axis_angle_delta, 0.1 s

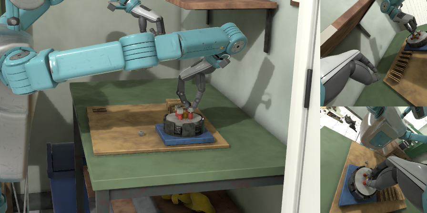R 579 -319 118, 0 0 -100, -72 69 0, 5, tips 15 37 125, 23 56 126, 6 56 125. L 622 26 235, 13 -12 -98, -73 66 -18, 1, tips 16 -35 124, 16 -59 125, 7 -43 74. Base. Camera -154 -1614 561, 42 86 -29, 90 -44 1

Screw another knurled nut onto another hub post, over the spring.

right position: 0.0 -0.1 -0.5; rotation: -0.01 0.01 -1.00 19.0; gripper: 0.4; thumb: 0.0 0.0 0.0; index: 0.0 0.0 0.0; middle: 0.0 0.0 0.0
left position: 0.0 -0.1 0.0; gripper: 0.1; thumb: 0.0 0.1 0.0; index: 0.0 0.0 0.0; middle: 0.0 0.0 0.0
base: 0.0 0.0 0.0
